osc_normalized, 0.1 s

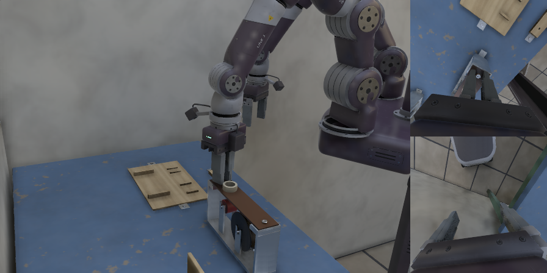R 413 -17 106, 0 0 -100, 0 100 0, 94. L 253 453 129, 0 1 -100, -19 -98 -1, 17. Base. Camera -167 1170 550, 51 -78 -37, -83 -56 3

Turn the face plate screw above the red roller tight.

[0.000, 0.000, 0.000, 0.000, 0.000, 0.000, -1.00, 0.002, -0.001, 0.000, 0.010, -0.011, 0.336, 0.65, 0.000, 0.000, 0.000]
